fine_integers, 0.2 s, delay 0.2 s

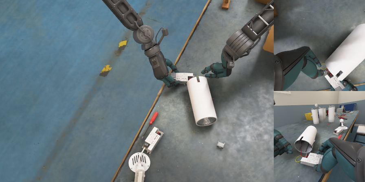R 486 213 22, -23 59 -78, 94 35 -1, 34, tips 14 21 124, 24 70 125, 7 70 125, -10 43 56. L 441 320 50, 24 -78 -58, 20 -54 82, 4, tips 15 -33 124, 16 -60 125, 7 -44 74, -10 -40 66. Base. Camera 1242 498 1352, -42 -27 -87, -42 90 -8
48586,21256,2216,-14489,-20755,-5017,3391,1354,2129,12419,2414,7003,12503,667,7037,12466,-995,4340,5557,44105,32015,4995,21590,3588,1576,373,1499,-3337,12417,1558,-6016,12508,666,-4402,7380,-997,-4010,6570,0,0,0

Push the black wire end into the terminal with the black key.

48579,21268,2202,-14494,-20761,-5010,4075,1368,1620,12426,2418,7444,12507,640,7470,12477,-994,4280,5582,44101,32007,4978,21589,3588,1575,353,1516,-3270,12422,1550,-6052,12497,663,-4397,7370,-999,-4019,6567,-1,-9,-3
